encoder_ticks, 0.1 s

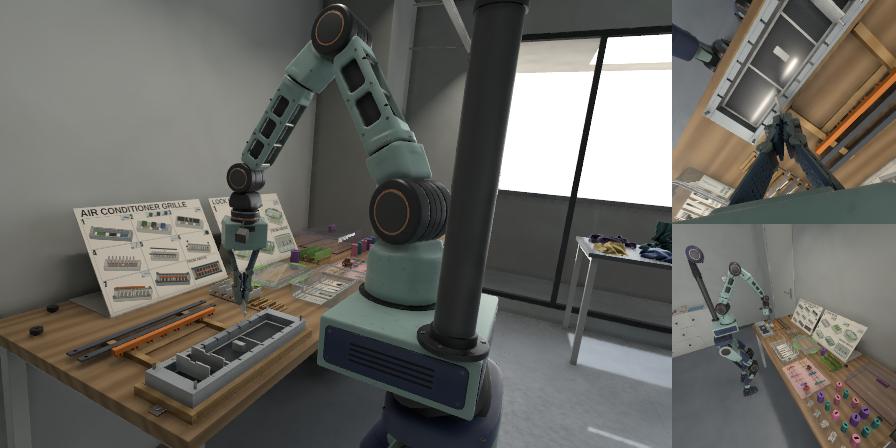R joints 21 28 16 123 -16 30 45, 430 -52 871, 1 -1 -100, 61 79 0, 2. Torso joints 359. Base. Camera -138 610 1211, 44 -88 -17, -88 -46 8
2289,2371,2234,3445,1861,2391,2561,2,359,0,0,2048

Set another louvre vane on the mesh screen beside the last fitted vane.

2258,2346,2277,3503,1836,2366,2501,0,359,0,0,2048
